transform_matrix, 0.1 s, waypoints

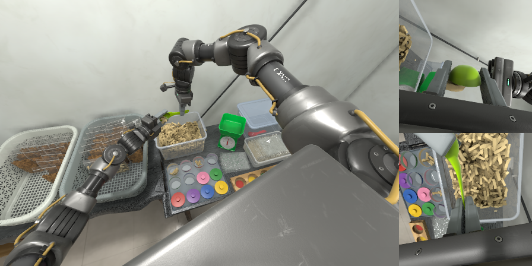R 632 -234 309, -4 17 -99, 98 -16 -7, 2. L 644 -150 318, 47 -88 -10, 1 -11 99, 45. Base. Head -30 52. Camera 115 -38 839, 53 -31 -79, -50 -87 0
right matrix: 0.171 0.984 -0.043 0.632 0.973 -0.161 0.166 -0.234 0.156 -0.070 -0.985 0.309; gripper: 0.002
left matrix: 0.883 0.009 0.469 0.644 0.467 -0.114 -0.877 -0.150 0.045 0.993 -0.104 0.318; gripper: 0.045
base: 0.000 0.000 0.000
head: -0.525 0.906

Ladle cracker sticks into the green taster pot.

right matrix: 0.171 0.984 -0.050 0.632 0.973 -0.161 0.164 -0.235 0.153 -0.076 -0.985 0.309; gripper: 0.034
left matrix: 0.883 0.009 0.469 0.644 0.467 -0.107 -0.878 -0.150 0.042 0.994 -0.099 0.318; gripper: 0.040
base: 0.001 0.000 0.000
head: -0.516 0.894
